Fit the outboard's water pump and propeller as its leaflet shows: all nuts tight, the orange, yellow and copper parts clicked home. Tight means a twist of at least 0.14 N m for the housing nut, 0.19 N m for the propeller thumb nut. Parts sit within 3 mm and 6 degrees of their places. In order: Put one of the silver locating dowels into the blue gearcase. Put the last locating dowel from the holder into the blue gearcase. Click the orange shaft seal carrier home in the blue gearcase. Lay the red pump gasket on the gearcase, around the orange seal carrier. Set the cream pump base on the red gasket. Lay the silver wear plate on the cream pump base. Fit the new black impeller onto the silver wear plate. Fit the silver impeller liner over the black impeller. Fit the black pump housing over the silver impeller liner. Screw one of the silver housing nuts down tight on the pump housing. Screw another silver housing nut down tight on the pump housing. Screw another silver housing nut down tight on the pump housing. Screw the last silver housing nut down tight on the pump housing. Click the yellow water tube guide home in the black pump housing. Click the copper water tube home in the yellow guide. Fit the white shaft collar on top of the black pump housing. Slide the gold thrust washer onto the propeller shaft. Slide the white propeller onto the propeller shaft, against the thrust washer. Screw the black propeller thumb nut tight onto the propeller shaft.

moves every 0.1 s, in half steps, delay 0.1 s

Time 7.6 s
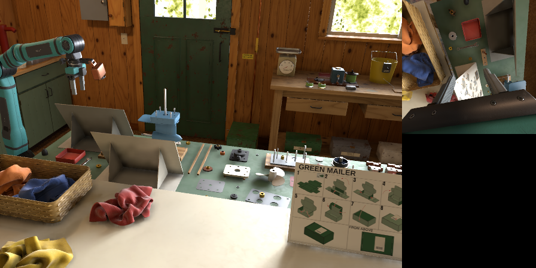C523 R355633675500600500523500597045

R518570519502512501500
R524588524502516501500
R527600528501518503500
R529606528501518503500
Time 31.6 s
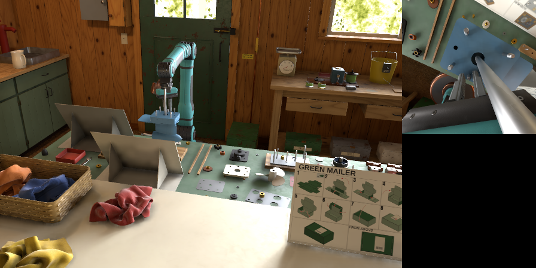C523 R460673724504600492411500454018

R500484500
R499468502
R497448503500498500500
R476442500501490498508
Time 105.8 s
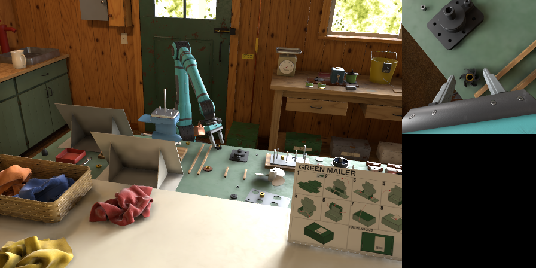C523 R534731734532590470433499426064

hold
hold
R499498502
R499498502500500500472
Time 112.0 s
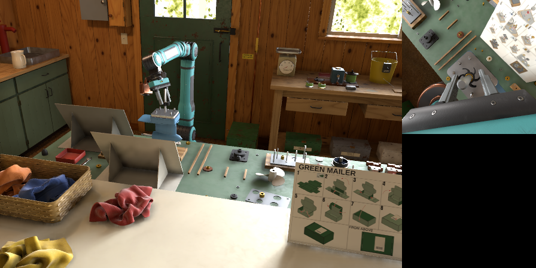C523 R458660713533590470432500426046

R501534503
R499524502
R499516502
R501512503
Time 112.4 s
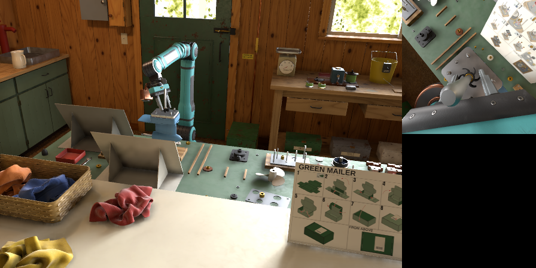C523 R458667713532590470432500426046

R501506503
hold
hold
R502500501500500500512
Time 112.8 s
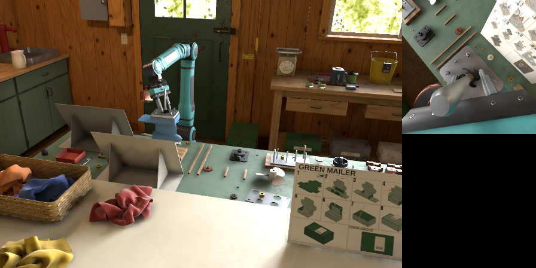C523 R458668713532590470432500426046

hold
hold
hold
R499496502
R499488502
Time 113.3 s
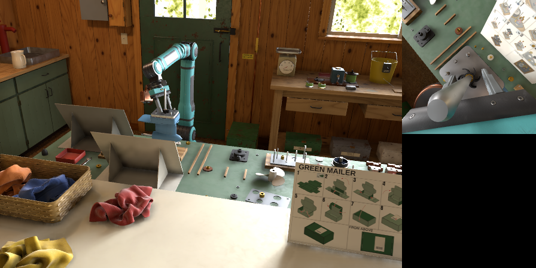C523 R458668713532590470432500426058

R498478504
R497462507
R492450512
R479452521
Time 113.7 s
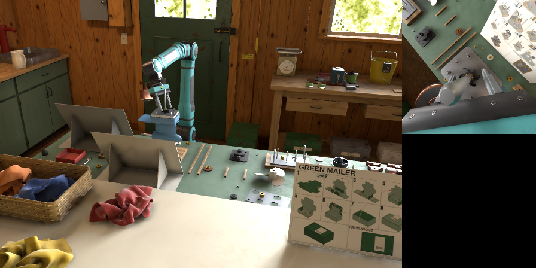C523 R458664714532590470432500426058

R468464532
R466478533
R472484529
R480488520
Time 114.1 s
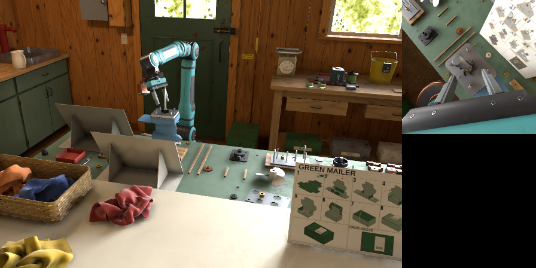C523 R452658719532590470432500427058

R487492514
hold
hold
hold
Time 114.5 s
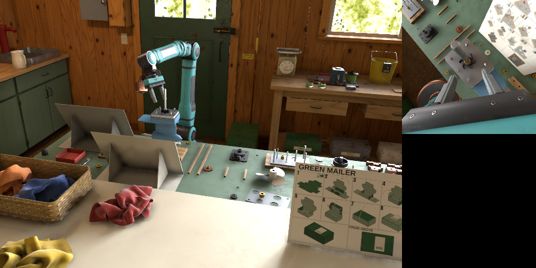C523 R450657721532590470432500426058

B500499500
B502492500
B504478500
B507463500
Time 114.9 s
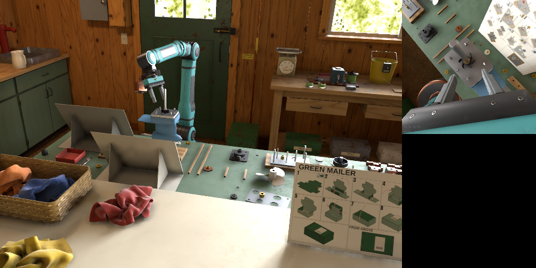C523 R447657721532590470432500426058

B509452500
B510446500
B510445500
B510450500
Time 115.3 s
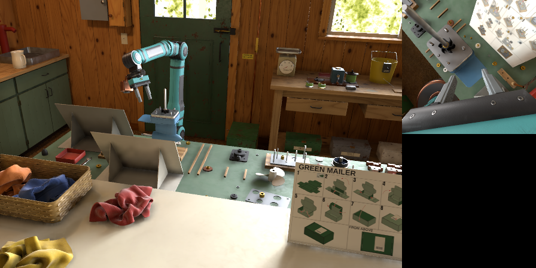C523 R423657722532590470432500426058

B508460500
B505473500
hold
hold
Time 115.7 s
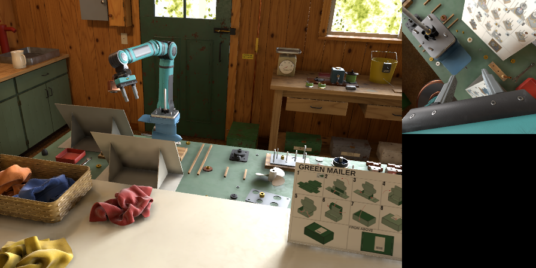C523 R410657722533590470432500426058

hold
R499498502
hold
hold
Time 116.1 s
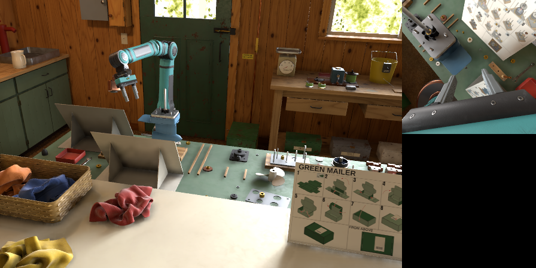C523 R411657722532590470432500426058

hold
R498498499499496502516
R494498495499492502500
R486500487498486504500
R480502482499480508500
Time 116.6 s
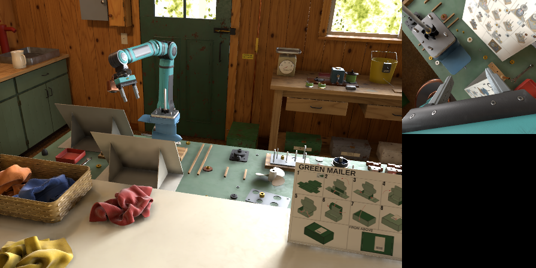C523 R410657721533590471436499423074

R471502476498470510500
R465502471497464512500
R462504468495460511500
R462504468495460511500
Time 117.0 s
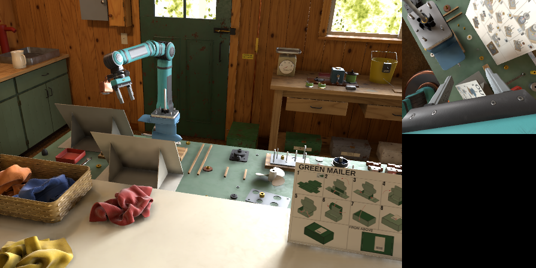C523 R404658716532592477454493411074

R462504468497460512500
R460506467497460512500
R460508467497460512500
R461510469495460511500
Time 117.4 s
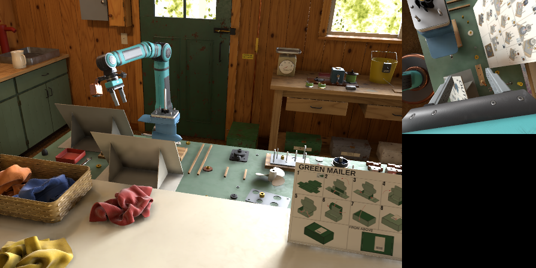C523 R396659709531594483480489403074

R460512471495460511500
R460514471495460511500
R459514470497460512500
R460516471498460510500
